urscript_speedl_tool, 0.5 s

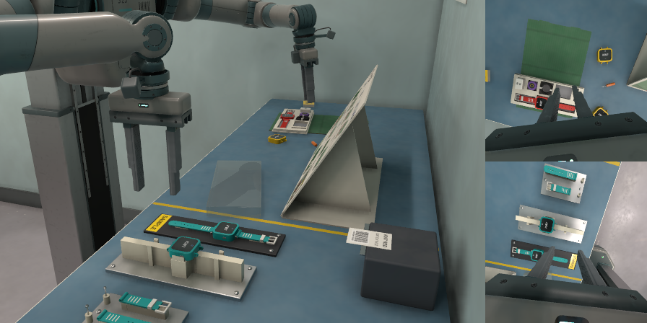R -155 335 720, -1 100 0, -97 -1 24, 57. L 220 361 1456, 13 99 2, 11 1 -99, 31. Base. Camera 472, 0 38 93, 100 1 0

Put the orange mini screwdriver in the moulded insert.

speedl(in_tool([0.001, 0.000, 0.000, 0.00, 0.00, 0.00]), a=5) # right
rq_move(141) # right
speedl(in_tool([0.003, 0.186, 0.022, -0.13, -0.14, 1.46]), a=5) # left
rq_move(192) # left
set_base([0.000, 0.000, 0.000])
